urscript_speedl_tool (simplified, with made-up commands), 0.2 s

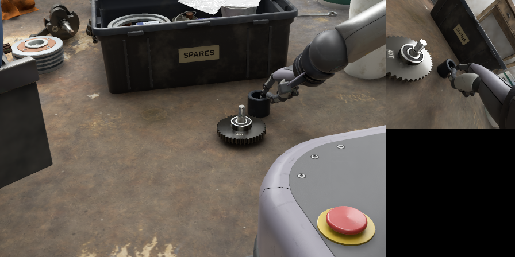R 154 530 956, -5 99 11, -42 -12 90, 0, tips 27 66 79, 24 92 103, 5 34 54, -9 32 50. Camera 561, -2 51 86, 100 4 0

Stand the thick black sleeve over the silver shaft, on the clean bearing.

speedl(in_tool([0.023, 0.064, -0.104, 0.02, 0.00, 0.00]), a=5)
rq_move(254)
set_thumb([0.000, 0.000, 0.000])
set_index([0.001, 0.006, -0.002])
set_middle([0.000, 0.000, 0.000])
set_ring([0.000, 0.000, 0.000])
